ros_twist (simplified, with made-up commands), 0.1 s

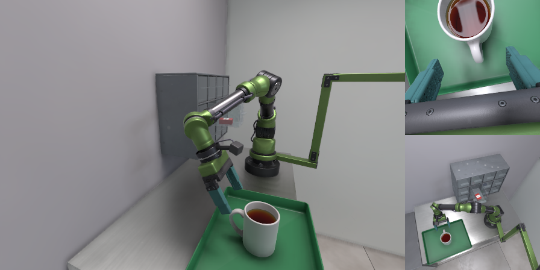R 472 57 135, -13 45 -88, 99 15 -8, 94. Camera 869 240 440, -78 -55 -29, -57 82 0

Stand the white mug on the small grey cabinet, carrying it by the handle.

twist: {linear: {x: 0.017, y: -0.013, z: -0.042}, angular: {x: 0.02, y: -0.17, z: 0.23}}
gripper: {position: 0.094}
